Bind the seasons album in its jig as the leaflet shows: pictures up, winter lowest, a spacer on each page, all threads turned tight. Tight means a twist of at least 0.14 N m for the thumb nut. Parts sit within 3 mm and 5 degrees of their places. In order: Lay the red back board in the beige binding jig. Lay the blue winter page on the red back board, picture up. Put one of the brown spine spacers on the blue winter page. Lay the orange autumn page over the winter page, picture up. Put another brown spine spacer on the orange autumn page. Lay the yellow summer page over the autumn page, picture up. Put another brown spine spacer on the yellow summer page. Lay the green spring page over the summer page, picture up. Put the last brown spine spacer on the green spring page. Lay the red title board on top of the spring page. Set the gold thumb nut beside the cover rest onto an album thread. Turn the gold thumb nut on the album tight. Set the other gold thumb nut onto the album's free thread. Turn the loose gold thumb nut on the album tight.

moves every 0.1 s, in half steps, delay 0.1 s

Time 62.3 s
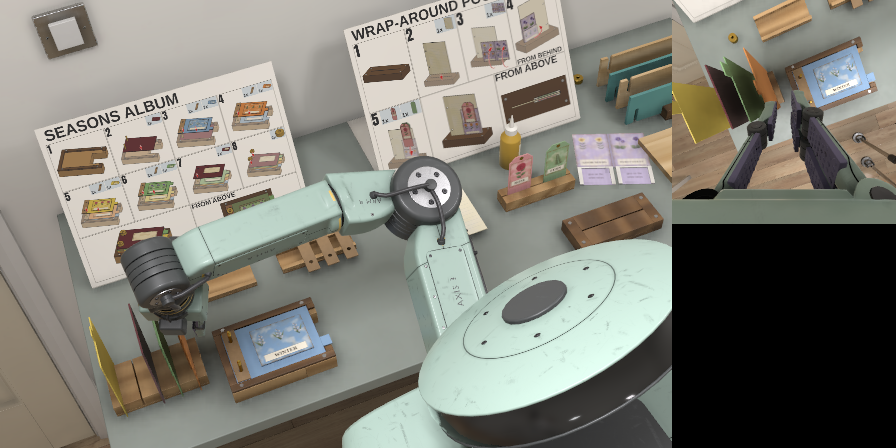C549 R424785456493592538600505504016e510740468

R485508484510466496500
R488508487510468496500
R490506490507474496500
R490504493506482497500e496506501
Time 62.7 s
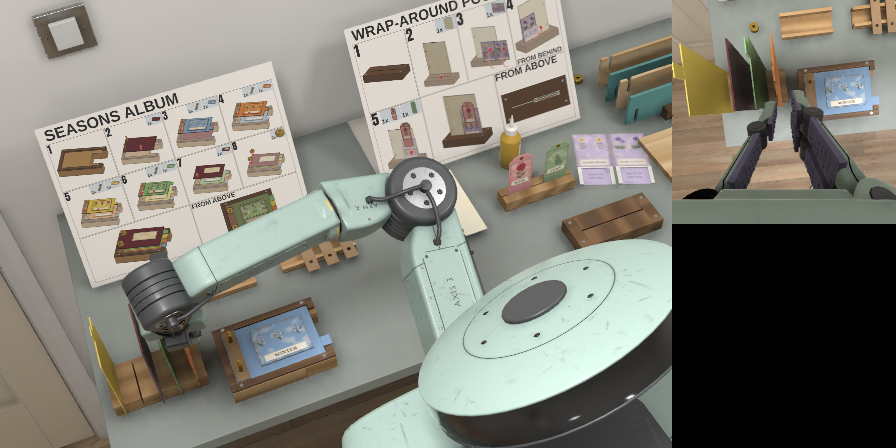C549 R421787453487590542596500528016e509740468

R496502496503490500500e497508503
hold
R500500500500500500500
hold
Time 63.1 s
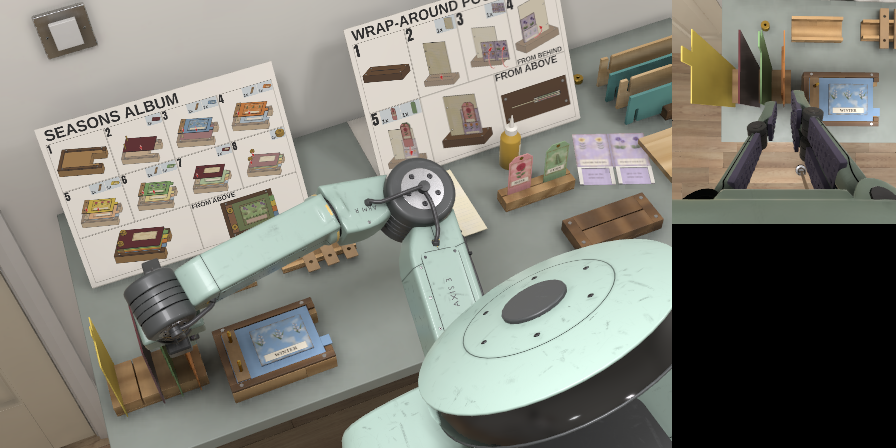C549 R420787452485589543594499534016e508741468

R500502500
R500510506
R497520511
R494532517
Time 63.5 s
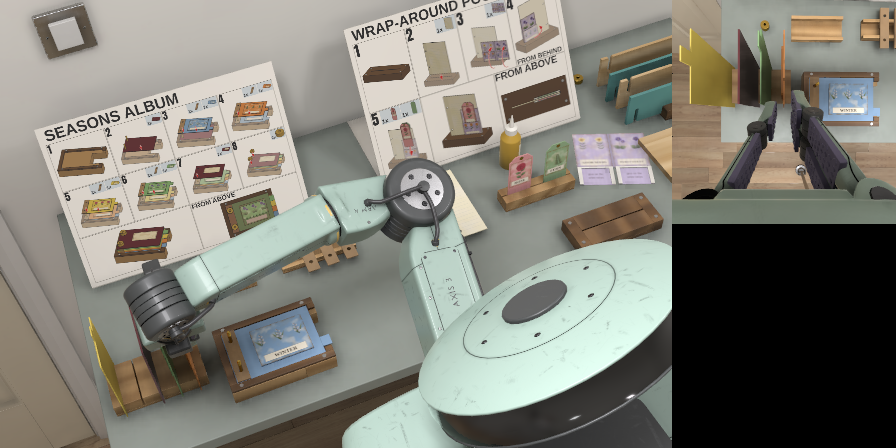C549 R420789453485589543594499534016e508742469

R492538518
R494530514
R497520508
R498508504
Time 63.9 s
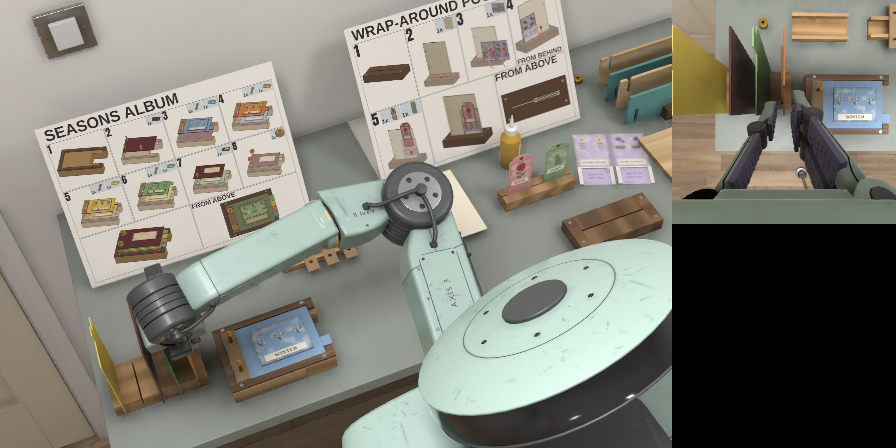C549 R418795456486589543594499534016e508745470

hold
hold
R500500500500500500484
hold
hold
